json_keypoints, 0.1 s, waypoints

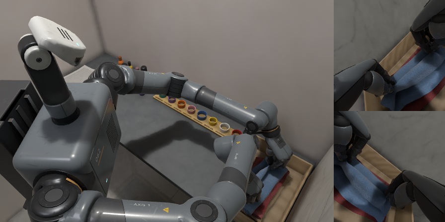R 570 17 77, -1 -1 -100, 78 -63 0, 0, tips 16 49 119, 24 54 123, 6 58 125, -13 52 121. L 682 133 82, 0 1 -100, -66 75 1, 0, tips 15 -40 124, 24 -52 125, 6 -52 126, -13 -47 121. Base. Camera 344 -404 933, -7 69 -72, 100 6 -4
{"right": {"points": [570.7, 17.6, 196.9, 562.3, 23.1, 76.9, 577.8, 10.5, 76.9], "thumb": [16.1, 48.7, 119.4], "index": [24.1, 53.9, 122.9], "middle": [5.6, 58.0, 124.7], "ring": [-13.0, 51.7, 121.4]}, "left": {"points": [682.1, 131.9, 201.9, 675.5, 140.2, 81.9, 688.7, 125.2, 81.8], "thumb": [14.8, -39.8, 124.3], "index": [23.9, -52.1, 125.4], "middle": [5.6, -52.5, 126.0], "ring": [-12.6, -47.5, 121.1]}, "base": [0.0, 0.0, 0.000]}

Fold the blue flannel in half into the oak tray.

{"right": {"points": [572.2, 16.5, 186.9, 564.3, 21.1, 66.8, 580.0, 8.8, 66.9], "thumb": [22.6, 76.0, 102.3], "index": [22.4, 35.8, 113.3], "middle": [5.6, 44.3, 118.4], "ring": [-13.1, 51.6, 121.4]}, "left": {"points": [686.8, 128.8, 189.9, 679.7, 136.4, 69.9, 693.0, 121.5, 69.8], "thumb": [23.9, -84.6, 98.0], "index": [22.0, -24.1, 110.7], "middle": [5.6, -36.4, 117.1], "ring": [-13.1, -48.1, 121.1]}}
